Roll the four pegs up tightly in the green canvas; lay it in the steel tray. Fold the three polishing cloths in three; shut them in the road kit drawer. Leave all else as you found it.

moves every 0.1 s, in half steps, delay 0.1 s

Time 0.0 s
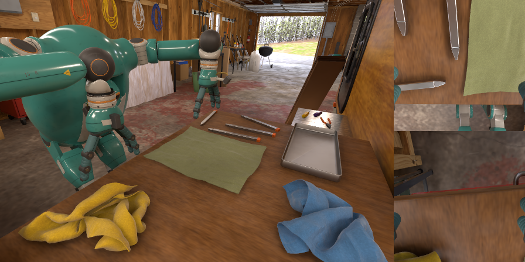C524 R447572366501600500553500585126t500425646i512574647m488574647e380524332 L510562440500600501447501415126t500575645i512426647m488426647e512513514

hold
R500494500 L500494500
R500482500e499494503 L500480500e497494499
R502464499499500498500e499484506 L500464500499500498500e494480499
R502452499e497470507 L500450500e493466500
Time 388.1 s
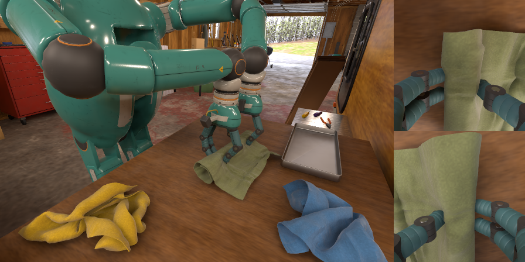C524 R517571375499600501422498563028t500477645i512523647m488522646e454512335 L537572401498600501578502437028t500524645i512479647m488479647e539474463

hold
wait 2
R500502500 L502504499
R500504500 L502506499
R500506500 L502508499
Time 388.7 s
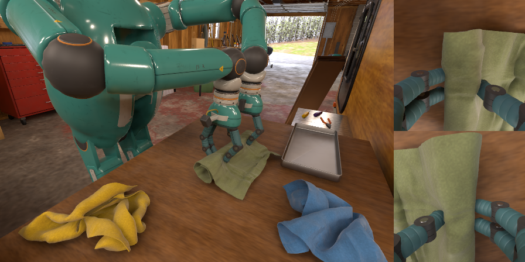C524 R517571375499600501422498563028t500477645i512523647m488522647e454512335 L537572401499600501578502437028t500524645i512479647m488478647e539474463

R500506500 L502508499
Rt500518494 L502506499
R500502500
L502502499
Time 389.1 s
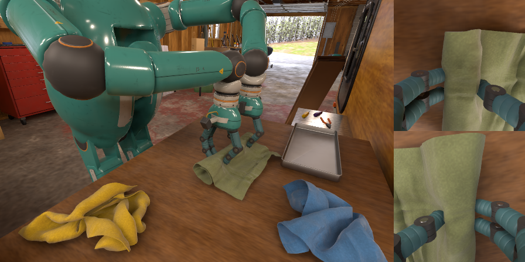C524 R517572375499600501422498563028t500477645i512523647m488522647e454512335 L537573401498600501578502437028t500524645i512479647m488478647e539475463

hold
Rt500517494
Ri500486496m500487496
L500498500
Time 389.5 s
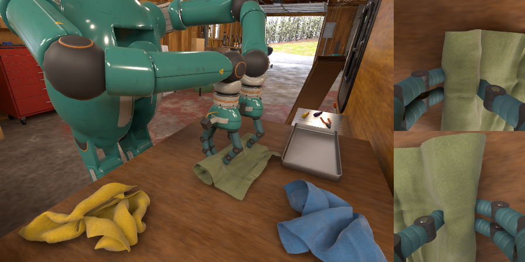C524 R517572375499600501422498563028t500477645i512523647m488522647e454512335 L537574400498600501578502437028t500524645i512479647m488478647e539475463

hold
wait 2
R500500500500502500500 L503500498500502500500
R499502498500506500500 L507500496500504500500
R501502497500506500500 L507500496501506502500
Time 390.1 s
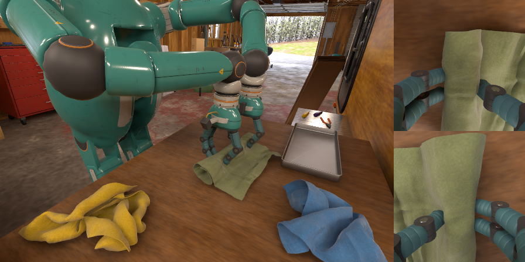C524 R517572375499600501422498563029t500477645i512523647m488522647e454512335 L537574400498600501578502437028t500524645i512479647m488478647e539475463

R501502497500504500500 L507500496500506500500
R500502500500504500500
hold
hold
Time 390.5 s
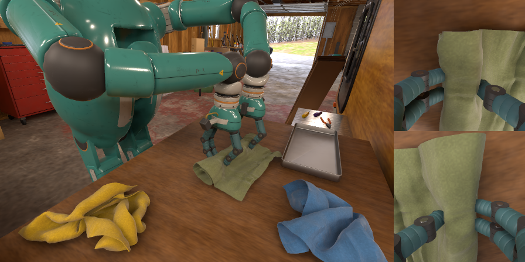C524 R518573374499600501425498566029t500477645i512523647m488522647e454513335 L539574399498600501575502434028t500524645i512479647m488478647e539476462

L500498500
hold
R499502498 L500502500
R499504498 L500506500
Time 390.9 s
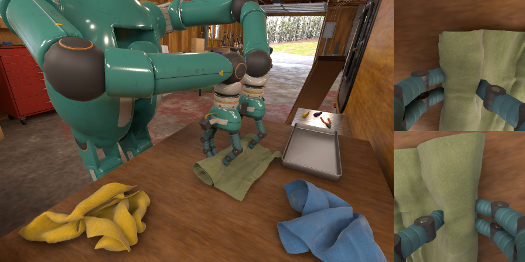C524 R518573374499600501425498566029t500477645i512523647m488522647e454513335 L539574399498600501575502434028t500524645i512479647m488478647e539476462

R500506500 L500506500
R500506500t500516494 L501506502
R500504500
hold
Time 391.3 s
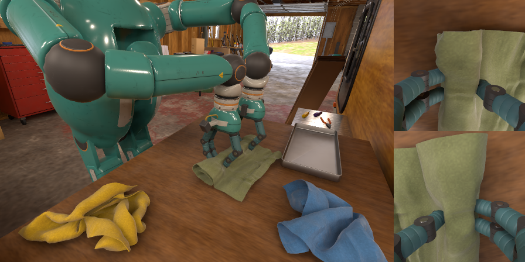C524 R518574374499600501425498566029t500477645i512522647m488522647e454513336 L539575399498600501575502434028t500524645i512479647m488478647e539477462

hold
R499502498t500517494 L500502500
R499506498 L500504500
R500506500 L500506500
R500504500 L500506500
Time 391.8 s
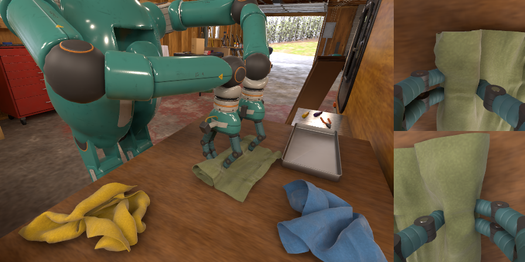C524 R518575374499600501425498566028t500477645i512522647m488522647e453514336 L539576399498600501575502434028t500524645i512479647m488478647e539477462

R500504500
Lt500482494
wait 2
Rt500514495i500488496m500489496 Lt500484495i500512496m500513496
Rt500506498i500495498m500496498 L500500500t500493497i500504498m500505498
Rt500496500i500504500m500504500 Lt500503500i500495500m500496500
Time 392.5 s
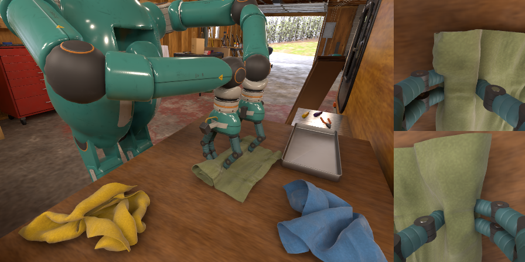C524 R518575374499600501425499566028t500477645i512522647m488522647e454514336 L539576399498600501575502434028t500524645i512479647m488478647e539478462

Rt500493500i500506500m500506500 Lt500506500i500493500m500493500
R500500500t500493500i500507500m500507500 Lt500507501i500492500m500493500
Ri500504500m500504500 L500500500i500495500
Lt500502500i500498500m500498500
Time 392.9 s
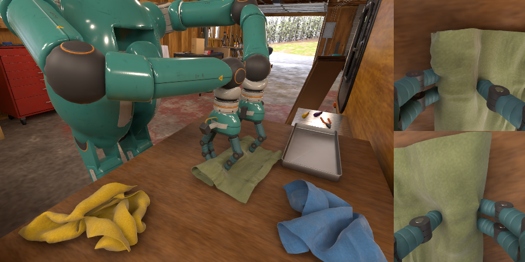C524 R518575374499600501425498566039t500471645i512528647m488527646e454514336 L539576399498600501575502434039t500529645i512473647m488473647e539478462

Rt500500501
Rt500501500 Lt500499500
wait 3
R500484500 L500484500
R500468500 L500468500
R500464500 L502462499e499472506
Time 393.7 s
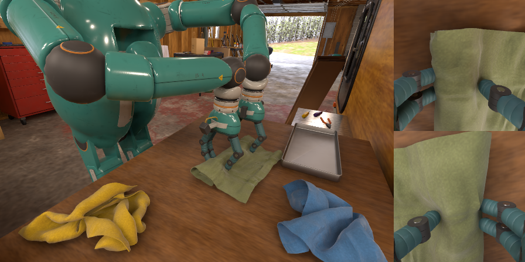C524 R517574374499600501425498566042t500470645i512529647m488529646e454514336 L539575399498600501575502434042t500530646i512471647m488471647e539477462

R500472500t500504500i500495500m500496500 L502470499t500495500i500504500m500504500e497478502
R509482492500498500500t500505500 L506484494500498500500i500505500m500505500e496490498
R518494484499496498500t500505500i500495500m500495500 L510494486500496500500t500495500i500505500m500505500
R529504475499494498500t500505500i500495500m500496500 L517504478500494500500t500496500i500505500m500505500
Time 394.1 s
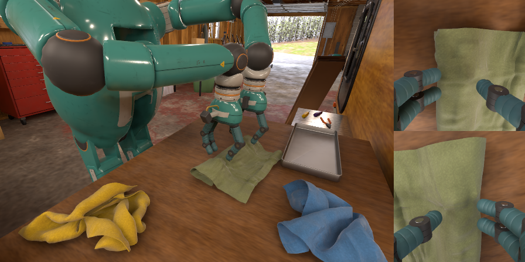C524 R518568374499600501425499566036t500473645i512526647m488526646e454510335 L539569399499600501575501434036t500526646i512473647m488473647e539473463

R537504468499492498500t500501500i500499500m500500501 L523504469499494498500t500497499i500502499m500502499
R538502467499492498500t500506498i500494498m500495499 L525504468499494498500t500489497i500508498m500508498
R535504469t500501500i500498500m500497500 L522508470499494498500t500497500i500502500m500502500
R527514471t500505499i500496499m500496499 L519516474t500493498i500505499m500506499
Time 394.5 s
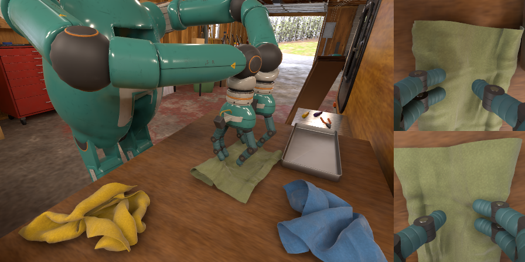C524 R524568368500600500422500562029t500477645i512523647m488524647e457509337 L543569394499600501578501437028t500522645i512477646m488478646e537476458

R521524477t500498501i500501501m500501500 L517522478t500505501i500499501m500498501
R514528482t500498501m500500501 L514526484m500498501
R510526486t500498501 L511526488i500498501
R506516494 L506516494t500502501
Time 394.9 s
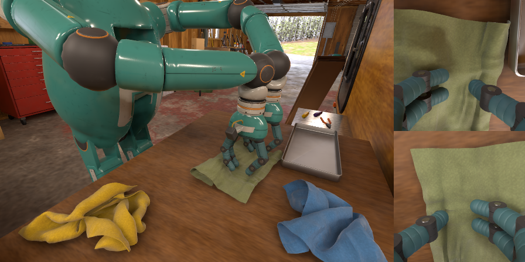C524 R530573362500600500421500562025t500479645i512520646m488521646e459510339 L547574388499600500579501439023t500520645i512480646m488480646e535482453

hold
hold
hold
R502500492 L504502491
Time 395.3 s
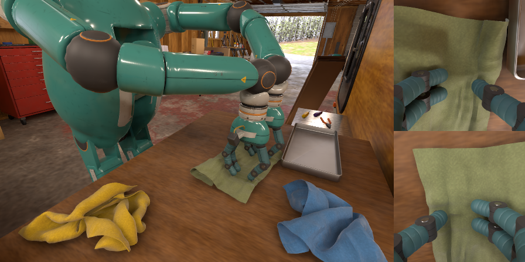C524 R531575361500600500421500562026t500478646i512521647m488521647e459510340 L548576387500600500579500439026t500522646i512480646m488479647e535484452

R505502485 L510502482
R506502487 L509502480
R505504490 L507504484
R503510493500498500500 L505512492
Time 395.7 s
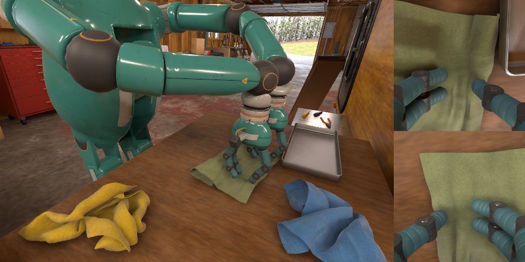C524 R532575359500600500421500562026t500478646i512521647m488521647e459510340 L550576384500600500579500439026t500522646i512480646m488479647e533486449

R501518497 L502518496
R500514500 L502514499
hold
hold
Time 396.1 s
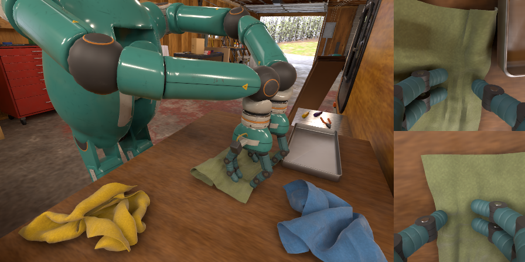C524 R532578358500600500421500561026t500478646i512521647m488521647e460511341 L550579383500600500579500439026t500522646i512480646m488479647e532489448

hold
R500502500
R500504500 L500502500
R500504500 L500504500
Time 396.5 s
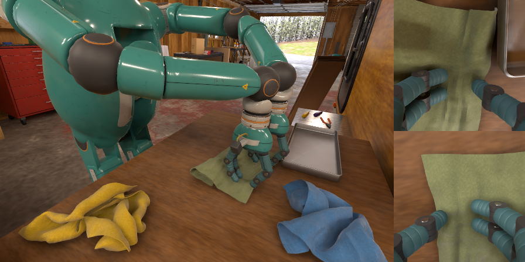C524 R532578358500600500421500561026t500478646i512521647m488521647e460511341 L550579383500600500579500439026t500522646i512480646m488479647e532489448

R500506500m500500499 L500506500
L500506500
R500506500t500499500
L500506500
hold
R500506500t500503500i500496500m500497500 Lt500496500i500504500m500504500
Rt500504500i500495500m500496500 Lt500495500m500505500
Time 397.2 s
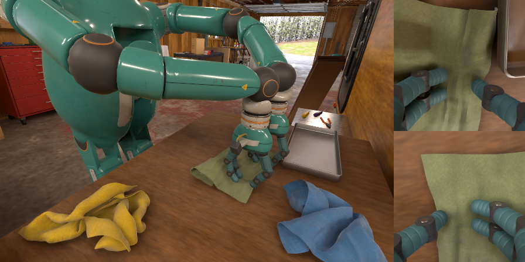C524 R532578358500600500421500561026t500478645i512521647m488521646e460512341 L550579383500600500579500439026t500522645i512479646m488479647e532489448

Li500505500
R500504500t500504500i500495500m500496500 L500504500t500495500i500504500m500505500
Rt500504500i500496500m500496500 Lt500496500i500504500m500505500
Ri500496500m500496500 Lt500496500i500504500m500505500
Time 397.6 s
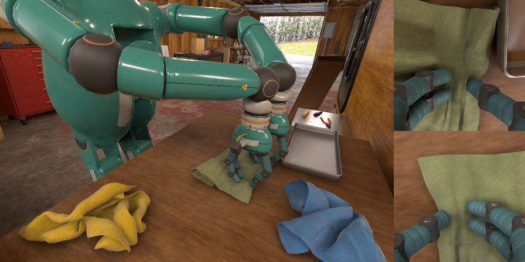C524 R532578358500600500421500561017t500482645i512516646m488517646e460512341 L550579383500600500579500439016t500517645i512484646m488484646e532489448

Rt500503500i500496500m500496500 Lt500496500i500504500m500505500
Rt500503501i500496501m500496501 Lt500496500i500504500m500505500
Rt500503501i500496501m500496501 Lt500496500i500504500m500505500
Rt500504500i500495500m500495500 Lt500496500i500504500m500505500
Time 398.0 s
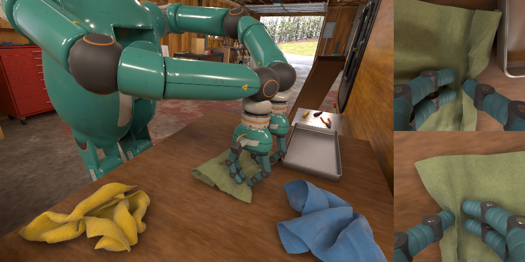C524 R532578358500600500421500561010t500485645i512512646m488513646e460512341 L550579383500600500579500439007t500513645i512488646m488489646e532489448

Rt500505500i500494500m500494500 Lt500496500i500505500m500505500
Rt500505500i500494500m500494500 Lt500496500m500505500
Rt500504500i500495500m500495500 Lt500496500i500505500m500505500
Rt500505500i500494500m500494500 Lt500495500i500505500m500506500
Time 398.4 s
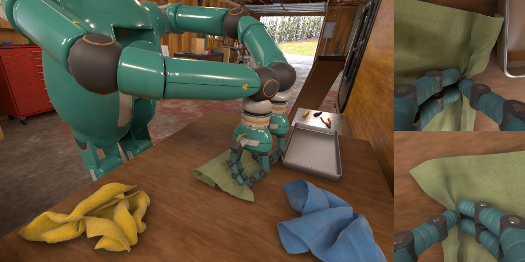C524 R532578358500600500421500561000t500490645i512506647m488507647e460512341 L550579383500600500579500439000t500508645i512492647m488494647e532489448

Rt500502499i500498499m500498499 Lt500499500i500505500
Rt500513494i500489495m500489495 Lt500498499i500502499m500503499
Rt500524487i500480490m500481490 Lt500486493i500510495m500512494
Rt500530481i500475486m500476486 Lt500476486i500518490m500519489
Rm500476486 Lt500469481i500523487m500525486
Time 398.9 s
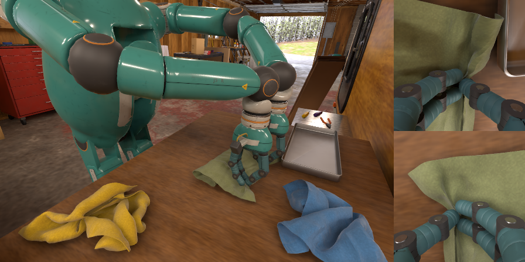C524 R533578358500600500421500561000t500492646i512504647m488504647e460512341 L550579383500600500579500439000t500508646i512496647m488496648e532489448

Lm500524486
hold
hold
R499498498 L499498503
R499492498 L499490503
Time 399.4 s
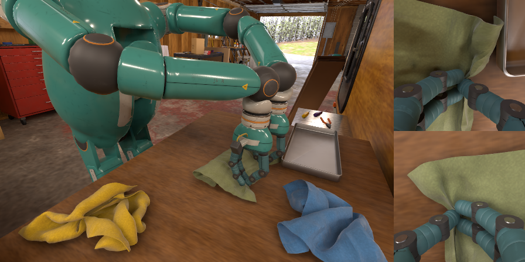C524 R533578358500600500421500561000t500492646i512503647m488503647e460512341 L550579383500600500579500439000t500507646i512497646m488497647e532489448

R499486498 L503484501
R499484498 L503484501
L501492502
hold
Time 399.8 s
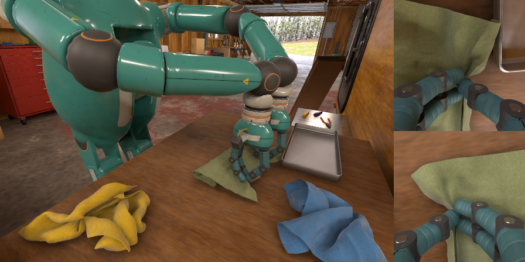C524 R533575358500600500421500561000t500492646i512503647m488503647e460510341 L550576383500600500579500439000t500506646i512497646m488497647e532487448

R499502498 L500502500
hold
R497498499 L498498501
R496480500498504501500 L498482504500502500500
R493460504498506501500 L497462507500506500500
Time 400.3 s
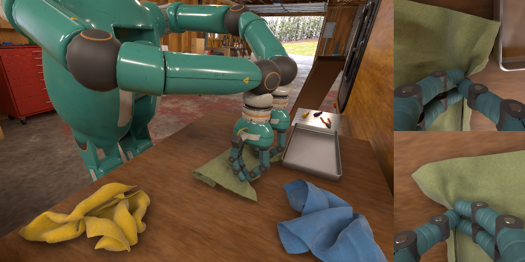C524 R532574358500600500421500561000t500492646i512503647m488503647e460510340 L550575383500600500579500438000t500506646i512497646m488497647e532487448

R489446509500506500500 L492450510
R484444512 L489448512
R482446516 L483448515501502502500
R478450521501502502500 L479454520
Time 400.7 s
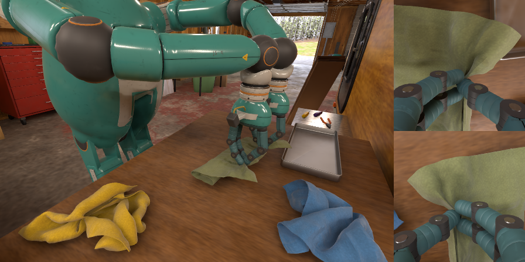C524 R530562361501600500423501564000t500492646i512503647m488503647e458506337 L548565385500600500577500436000t500506646i512497646m488497647e534479452

R473456524 L475458525
R469462526 L472464527
R465466531 L469470529
R462472533 L466474533
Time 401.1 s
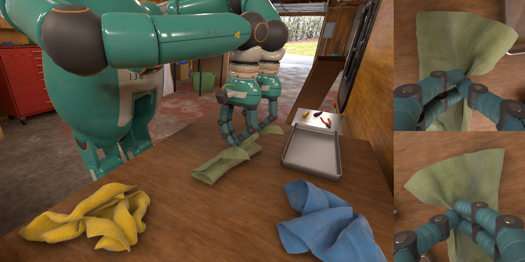C524 R524553366500600500424500564000t500492646i512503647m488503647e456503334 L542556390499600500577500436000t500506646i512497646m488497647e536470458

R459482537 L463482535
R458488538 L461488536
R454496540 L459496540502500499500
R454502540 L457500541
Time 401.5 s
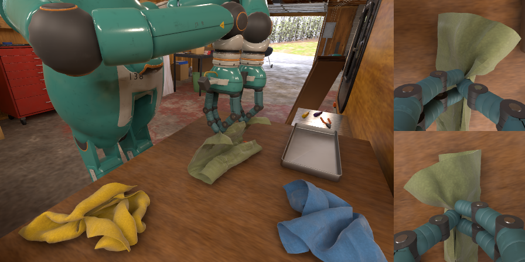C524 R515549374500600500423500564000t500492646i512503647m488503647e454502332 L534552398500600500577500436000t500506646i512497646m488497647e538463465

R456508539 L458504538
R463508532 L465504531e500482514
R478506518 L481504519
L493502507
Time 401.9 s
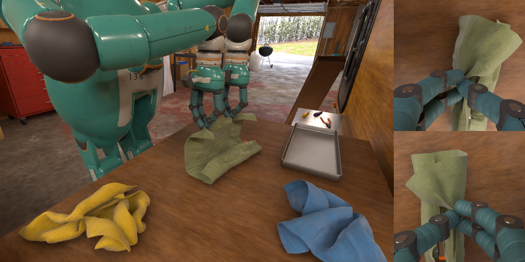C524 R507550382500600500424500564000t500492646i512503647m488503647e452505331 L526553404500600500577500436000t500506645i512497646m488497647e538459469

hold
hold
hold
hold
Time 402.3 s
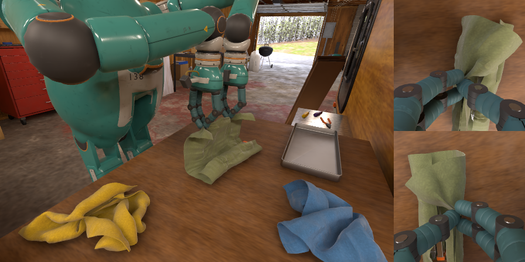C524 R506551382500600500424500564000t500492646i512503647m488503647e452505331 L525553405500600500577500436000t500506645i512497646m488497647e538459469

hold
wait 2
R497502502 L499502503
R486508511 L489510512
R473518524 L475518525
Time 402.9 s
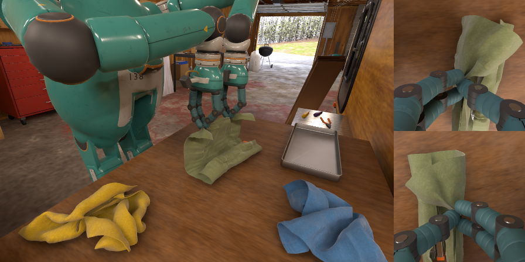C524 R506551383500600500424500564000t500492646i512503647m488503647e452505331 L525553405500600500577500436000t500506645i512497646m488497647e538459469

R465528531 L466526533
R462534533 L464532534
R464538529 L467536530
R469540526 L471540525
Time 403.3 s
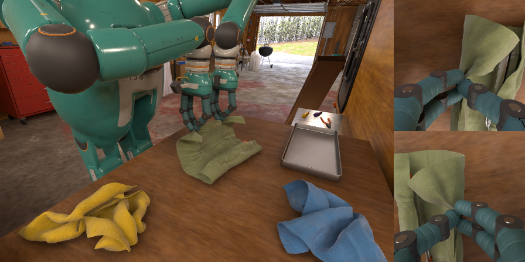C524 R499556389500600500424500564000t500492646i512503647m488503647e451510332 L519558411500600500577500436000t500506645i512497646m488497647e538459471

R474544523 L476544522
R478546521 L479548520
R482550516 L483550518e503524486
R484550512 L485548514e500524486
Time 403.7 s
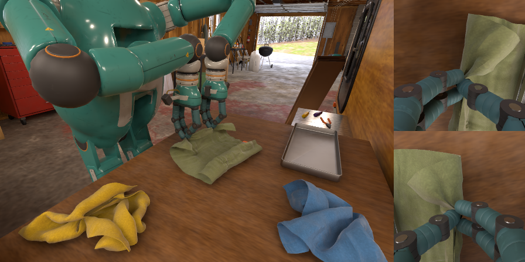C524 R493566394500600500424500564000t500492646i512503647m488503647e449516333 L513568416500600500577500436000t500506645i512497646m488497647e539464469

R486546511 L489544512e503526489
R489538509 L491536508e502524492
R493524504 L494524506e501516494
hold
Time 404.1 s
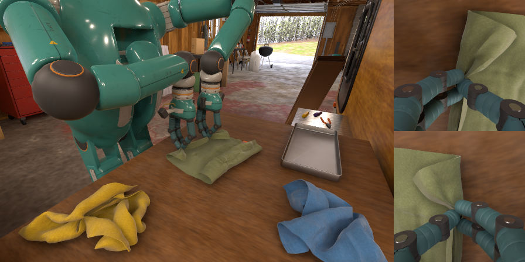C524 R490575396500600500424500564000t500492646i512503647m488503647e447522335 L510576419500600500577500436000t500506645i512497646m488497647e540469466

hold
hold
R498504501 L499504503
R497506502t500529482 L498506504t500472482
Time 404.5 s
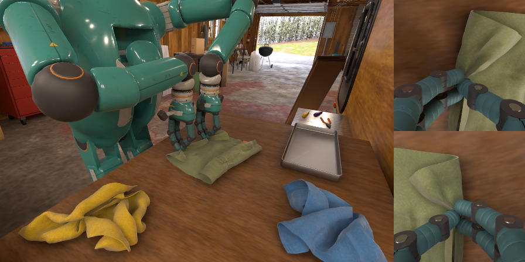C524 R490577396500600500424500564000t500492646i512503647m488503647e447522335 L510578419500600500577500436000t500506645i512497646m488497647e540470466

R493504504501500502500t500522488i500484491m500484491 L496504505502500503500t500479488i500515492m500516491
R492500505503500505500t500509495i500495496m500495496 L493502507503500505500t500492495i500504497m500504496
R491500508504500507500t500493499i500510499m500510499 L491500508504500507500t500508500i500490500m500489500
R489500509505500508500t500491500i500512500m500512500 L490500511505500508500t500511500i500488500m500487500
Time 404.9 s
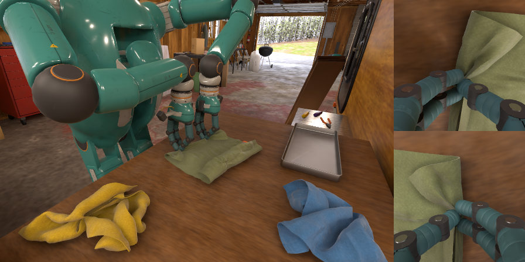C524 R488577398498600501424497564000t500492645i512504647m488504647e447523335 L508579420497600502577503436000t500506645i512496646m488496646e540471466

R489500512505500508500t500490501i500513500m500513500 L490500511505500508500t500512501i500487501m500487501
R489498512505500508500t500493501i500506501m500506501 L487498510505500508500t500507500i500494500m500494500
R489498512504500507500 L486500511504500507500t500504500i500498500m500499500
R487500513503500505500i500499500m500499500 L486500511503500505500t500501500i500501500
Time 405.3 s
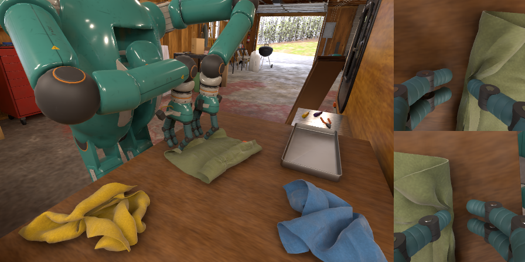C524 R486577400491599505424490564018t500481646i512516647m488516647e447524336 L506578423491599506576511436017t500518645i512484646m488484647e540472468

R485500514503500505500 L487500513503500505500
R484500512t500501500m500499500 L485500514t500498500
R485500514501500502500t500502500 L483500515501500502500
R485502514501500502500t500503500 L485502514501500502500t500497500
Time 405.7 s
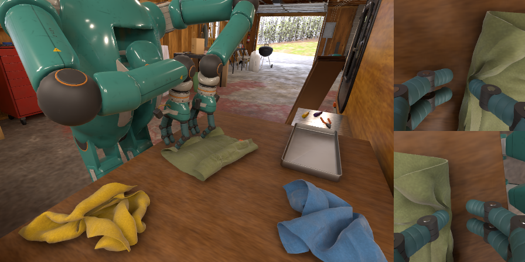C524 R483577403489599507424487564018t500480646i512515647m488515647e447525337 L503578425488599507576514436017t500519646i512485646m488485647e541472469

R485500514t500503499 L485502514
R485500514t500500499i500503500m500503500 L485500514t500501500i500497500m500497500
R486496511 L487496513
R487490510499500498500 L487490510499500498500t500502500
